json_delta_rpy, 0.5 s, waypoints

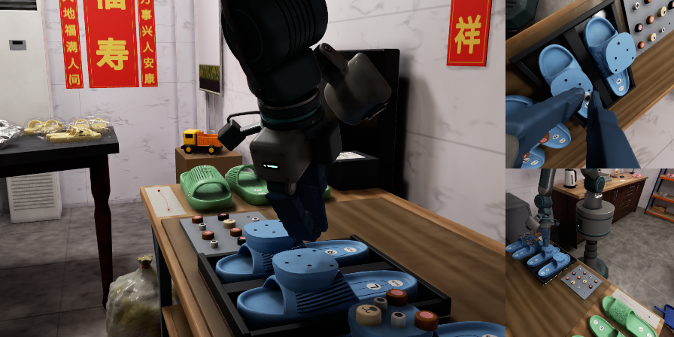R 493 292 127, 16 37 -92, 37 84 40, 10. Camera 489 -287 322, -11 97 -22, 99 11 0

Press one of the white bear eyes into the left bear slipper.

{"arm": {"position": {"x": -6.5, "y": 1.2, "z": -17.4}, "grip": 0.09}}
